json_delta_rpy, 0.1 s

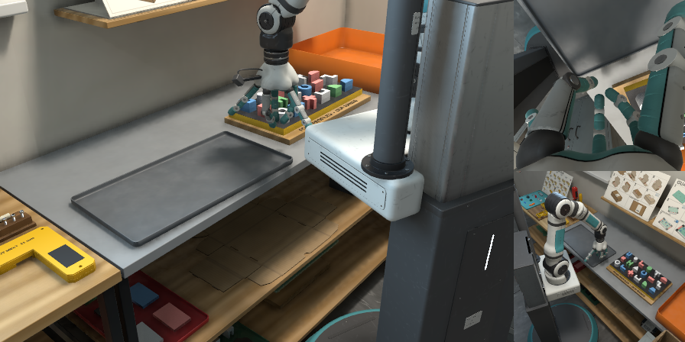R 389 150 879, 0 -1 -100, 50 -87 0, 19, tips 0 -18 147, 111 -36 131, 10 15 147, -10 14 146, -113 -37 129. Base. Camera -677 764 1410, 78 -41 -48, -47 -88 -2

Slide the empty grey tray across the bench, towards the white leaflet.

{"arm": {"position": {"x": -12.1, "y": 19.1, "z": 0.1}, "rotation": {"roll": 0.0, "pitch": 0.1, "yaw": 7.4}}}
